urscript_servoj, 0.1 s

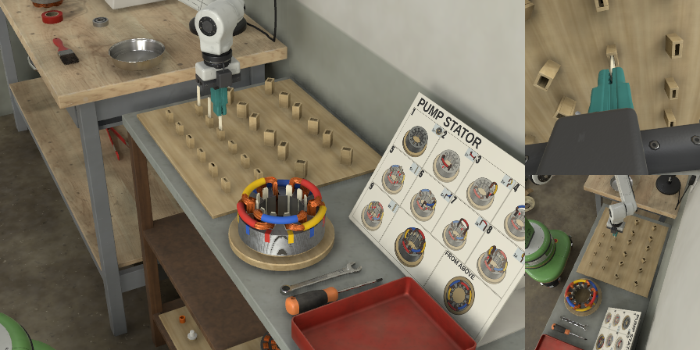R joints -59 79 115 113 -70 -72 36, 679 10 92, 0 0 -100, -99 11 0, 2. Torso joints 531. Base. Camera -132 -1470 1007, 44 71 -55, 84 -54 -1
servoj([-1.0258, 1.3870, 1.9987, 1.9715, -1.2165, -1.2611, 0.6366])
rq_move(250)
set_torso([0.531])
set_base([0.000, 0.000, 0.0000])

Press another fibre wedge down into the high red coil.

servoj([-1.0304, 1.4095, 1.9739, 1.9949, -1.2427, -1.2794, 0.6321])
rq_move(255)
set_base([0.000, 0.000, -0.0001])
